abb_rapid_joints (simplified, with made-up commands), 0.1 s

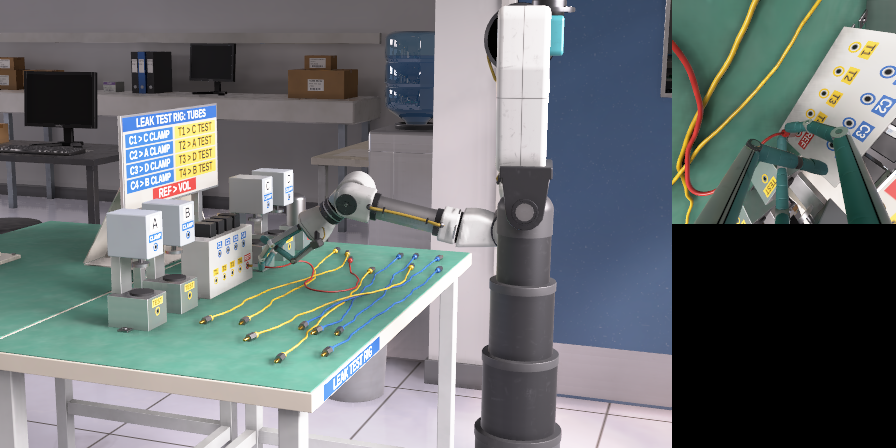R joints -5 7 2 107 -1 -53 10, 593 -354 36, 75 -11 -65, 64 -9 76, 37, tips 0 53 154, 10 2 198, -10 2 198. Torso joints 467. Base. Camera -22 1854 562, 20 -96 -18, -98 -20 0
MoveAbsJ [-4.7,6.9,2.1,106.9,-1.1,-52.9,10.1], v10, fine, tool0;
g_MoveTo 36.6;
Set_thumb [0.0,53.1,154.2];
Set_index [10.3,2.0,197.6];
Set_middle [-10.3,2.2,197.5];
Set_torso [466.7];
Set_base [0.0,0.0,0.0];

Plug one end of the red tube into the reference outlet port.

MoveAbsJ [-4.0,7.0,2.0,106.2,-1.0,-52.9,10.1], v30, fine, tool0;
g_MoveTo 21.8;
Set_thumb [0.0,53.1,154.1];
Set_index [2.3,0.8,195.1];
Set_middle [-1.8,0.2,195.2];
